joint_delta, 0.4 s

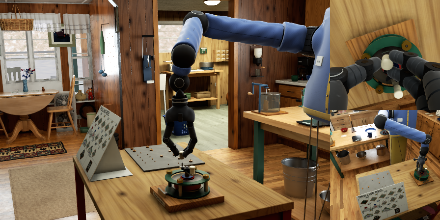R joints 102 12 -112 93 -70 11 -2, 773 58 1009, 0 0 -100, -99 15 0, 9, tips 0 -17 176, 15 16 178, -15 15 178. Torso joints 801. Base. Camera 1013 1395 1396, -13 -98 -17, -99 14 -3

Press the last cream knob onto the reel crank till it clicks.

R496497498499506495502491t500510496i500492497m500492497 B500500501
